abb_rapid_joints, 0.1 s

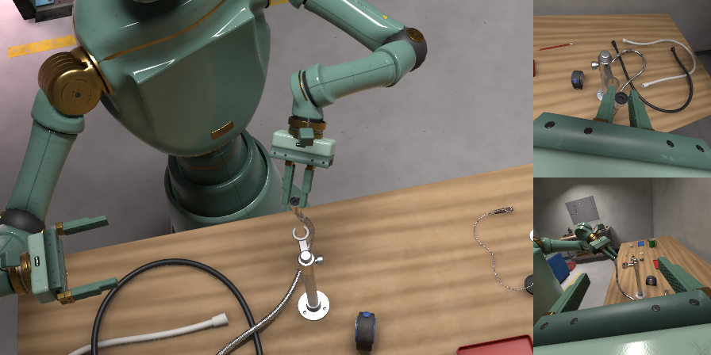R joints 28 45 28 102 -91 110 -79, 426 -348 409, 32 94 -7, 95 -32 3, 110. L joints 71 28 -58 123 -154 91 5, 477 -10 292, 48 -59 -65, -77 -63 0, 21. Torso joints 331. Camera 1068 -301 1492, -47 20 -86, 55 83 -11
T_ROB_R: MoveAbsJ [27.8,45.4,27.9,102.3,-91.3,110.0,-78.8], vmax, fine, tool0;
T_ROB_R: g_MoveTo 110.0;
T_ROB_L: MoveAbsJ [71.3,28.1,-57.8,123.1,-153.9,90.6,5.0], vmax, fine, tool0;
T_ROB_L: g_MoveTo 21.3;
Set_torso [330.6];

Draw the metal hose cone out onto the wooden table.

T_ROB_R: MoveAbsJ [27.8,45.3,27.9,102.4,-91.4,110.0,-78.7], vmax, fine, tool0;
T_ROB_L: MoveAbsJ [70.8,28.9,-56.8,123.2,-153.6,91.2,6.5], vmax, fine, tool0;
T_ROB_L: g_MoveTo 0.2;
